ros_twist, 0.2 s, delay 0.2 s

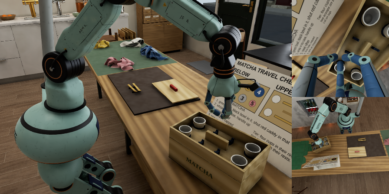R 421 -396 179, 14 2 -99, -97 -21 -14, 11, tips 0 -15 144, 11 6 142, -11 6 142. Base. Camera -55 -878 583, 34 82 -47, 92 -39 -2

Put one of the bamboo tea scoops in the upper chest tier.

twist: {linear: {x: -0.029, y: 0.277, z: -0.014}, angular: {x: -0.02, y: 0.06, z: 1.29}}
gripper: {position: 0.027}
thumb: {thumb_x: 0.000, thumb_y: 0.000, thumb_z: 0.000}
index: {index_x: 0.000, index_y: 0.000, index_z: 0.000}
middle: {middle_x: 0.000, middle_y: 0.000, middle_z: 0.000}
cmd_vel: {linear: {x: 0.000, y: 0.000}, angular: {z: 0.00}}
